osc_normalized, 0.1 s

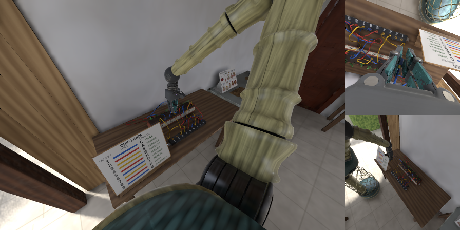R 534 -493 374, -3 0 -100, 13 99 0, 12. Base. Head -45 42. Camera 110 -60 858, 52 -53 -67, -71 -70 0

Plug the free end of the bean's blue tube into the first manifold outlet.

[-0.044, 0.001, -0.151, -0.011, -0.044, 0.000, 1.00, 0.000, 0.000, 0.000, 0.000, 0.000]
